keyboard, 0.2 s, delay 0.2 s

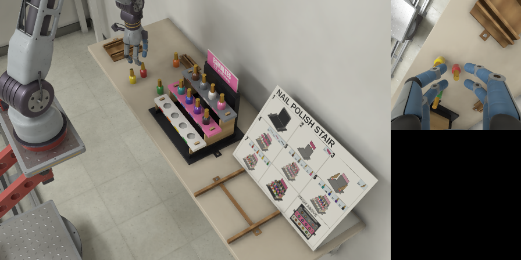R -222 1121 1317, 0 100 0, 31 0 95, 32, tips 18 -24 146, 18 24 147, -18 24 147, -18 -24 147. Base. Camera 1215, 0 77 64, 100 -1 0

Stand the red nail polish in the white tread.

> f12 w1 x15 thumb 0 3 0 index 0 -4 0 middle 0 -4 0 ring 0 4 0
